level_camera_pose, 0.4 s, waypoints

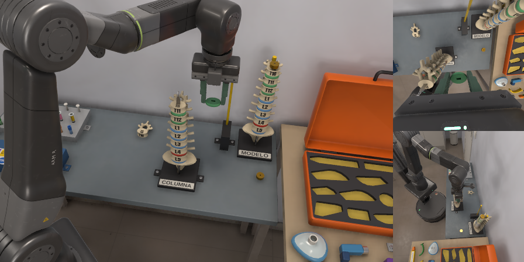R 63 574 665, 1 100 0, 99 -1 -13, 40. Base. Camera 903, 2 72 69, 100 -3 0
R516644416501600500599499487040 B500500500

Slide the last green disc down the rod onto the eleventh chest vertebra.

R494627417500600500599500486036
